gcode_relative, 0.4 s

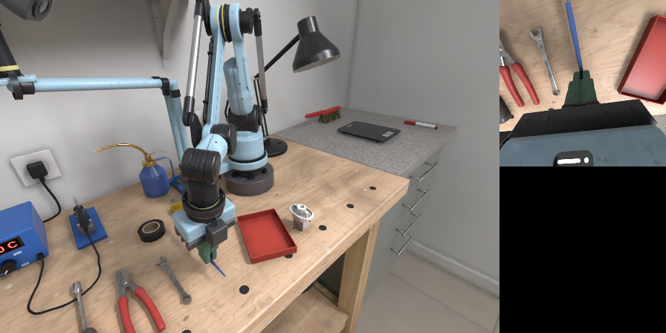R 200 -270 44, -20 0 -98, 0 100 0, 4. Camera 543 -415 416, -70 54 -46, 64 77 -7

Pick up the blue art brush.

G91 G1 X-15.9 Y-13.5 Z4.0 A-5.0 B0.7 C-5.5 S0.5
